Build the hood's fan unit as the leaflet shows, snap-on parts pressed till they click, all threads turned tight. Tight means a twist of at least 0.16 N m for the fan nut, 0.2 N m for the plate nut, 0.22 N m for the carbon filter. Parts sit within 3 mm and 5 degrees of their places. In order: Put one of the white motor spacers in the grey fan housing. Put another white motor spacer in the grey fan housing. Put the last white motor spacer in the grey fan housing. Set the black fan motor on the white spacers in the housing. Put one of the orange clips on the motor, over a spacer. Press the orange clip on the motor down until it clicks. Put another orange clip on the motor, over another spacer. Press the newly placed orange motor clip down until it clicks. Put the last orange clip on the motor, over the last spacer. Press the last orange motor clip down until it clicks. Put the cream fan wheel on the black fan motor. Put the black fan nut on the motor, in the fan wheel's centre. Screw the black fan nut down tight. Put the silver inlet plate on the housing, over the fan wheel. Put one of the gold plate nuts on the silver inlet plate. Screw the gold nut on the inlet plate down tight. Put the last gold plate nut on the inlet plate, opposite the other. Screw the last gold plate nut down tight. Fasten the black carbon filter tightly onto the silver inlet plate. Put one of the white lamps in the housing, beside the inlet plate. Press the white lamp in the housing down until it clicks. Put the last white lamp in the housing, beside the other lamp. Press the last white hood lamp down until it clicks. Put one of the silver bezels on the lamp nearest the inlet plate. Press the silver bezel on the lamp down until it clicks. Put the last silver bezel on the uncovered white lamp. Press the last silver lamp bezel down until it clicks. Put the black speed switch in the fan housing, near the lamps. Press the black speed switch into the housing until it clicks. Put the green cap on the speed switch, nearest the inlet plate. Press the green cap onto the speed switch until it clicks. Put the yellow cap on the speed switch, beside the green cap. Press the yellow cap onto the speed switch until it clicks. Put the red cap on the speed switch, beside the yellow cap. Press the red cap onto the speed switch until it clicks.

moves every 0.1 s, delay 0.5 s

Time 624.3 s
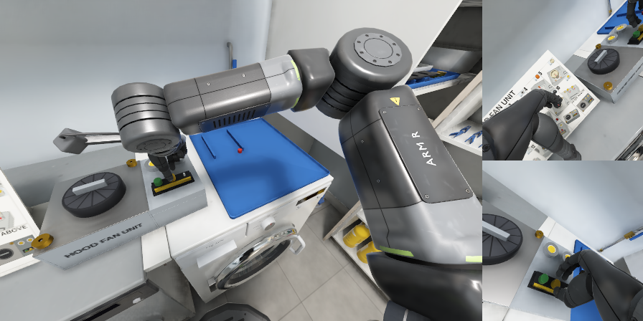C542 R458580321500600500465500594021t515529624i523564626m507565625r490541565l478539559e544520315 L378564256500600500525500403096t515512623i521394624m504394625r487393622l472396602e375562170 E480535

R501509500
R502506500
hold
hold
Rt500502500i500497500m500497500
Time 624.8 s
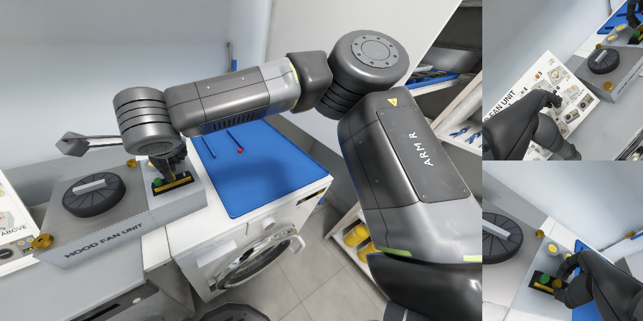C542 R458583321500600500465500594021t515529624i524565626m507565625r490541565l478539560e544521316 L378564256500600500525500403096t515512623i521394624m504394625r487393622l472396602e375562170 E480535

Rt500505500i500495500m500495500
Ri500494500m500495500
Rt500504500i500494500m500495500
Rt500501500i500499500m500499500
Rt501508497i499497498m500497498r500500499l501500499
